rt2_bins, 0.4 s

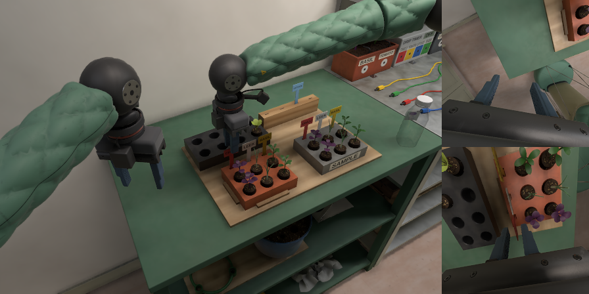R 693 160 136, 0 1 -100, -100 -7 0, 23. L 567 402 236, 0 0 -100, -52 -86 0, 60. Camera 124 388 670, 71 -25 -66, -38 -92 -6

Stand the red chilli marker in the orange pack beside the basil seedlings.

0 129 108 182 128 128 128 109 127 128 128 128 128 128 117
